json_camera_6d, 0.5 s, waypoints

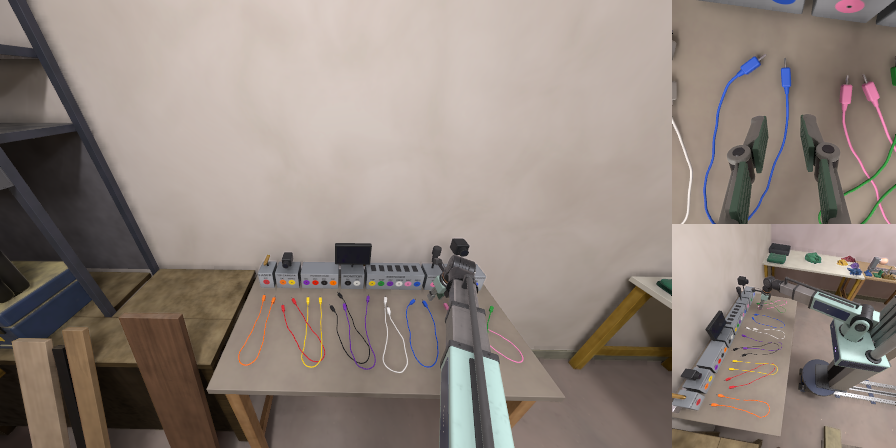R 408 296 954, -5 66 75, 99 -7 13, 30. Base. Camera 1692, 0 -86 -50
{"arm": {"position": [0.408, 0.296, 0.954], "rotation": [-0.140, -0.752, 0.645, 0.989, -0.073, 0.129], "gripper": 0.030}, "base": [0.000, 0.000, 0.000]}

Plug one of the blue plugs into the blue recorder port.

{"arm": {"position": [0.405, 0.314, 1.011], "rotation": [-0.163, -0.750, 0.641, 0.985, -0.086, 0.150], "gripper": 0.030}, "base": [0.000, 0.000, 0.000]}
